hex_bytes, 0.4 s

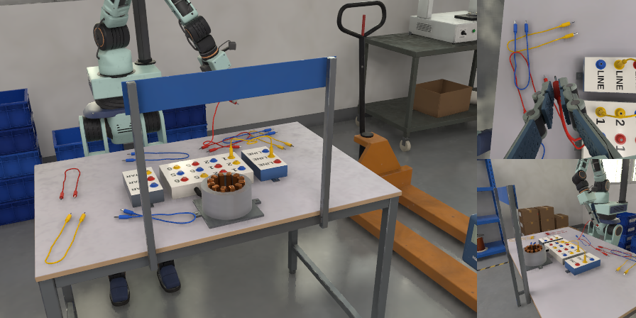R -38 509 1679, 36 89 28, 60 0 -80, 11. Base. Camera 1546, -1 41 91, 100 3 0

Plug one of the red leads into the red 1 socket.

6029E56FE88F3295C6FFF800800800
